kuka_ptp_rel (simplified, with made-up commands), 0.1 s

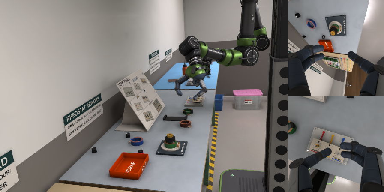R joints -4 -21 107 47 -78 52, 392 -101 108, 47 18 -86, 39 -92 2, 19, tips 0 -19 130, 12 17 131, -12 18 130. L joints 42 -3 114 -37 -106 -55, 344 556 231, 31 39 -87, -94 24 -23, 56, tips 0 37 134, 12 -36 136, -12 -36 136. Torso joints 836. Base. Camera 153 1672 572, 32 -91 -28, -95 -31 -9

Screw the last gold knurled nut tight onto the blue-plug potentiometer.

R: PTP_REL {A1 0.10, A2 -0.10, A3 0.08, A4 0.04, A5 -0.04, A6 -0.11}
R: GRIP(19.6)
L: PTP_REL {A1 0.01, A2 -0.11, A3 0.19, A4 0.00, A5 -0.02, A6 -0.03}
L: GRIP(55.1)
SET_base({forward 22.4, left 16.1, turn_left 0.11})
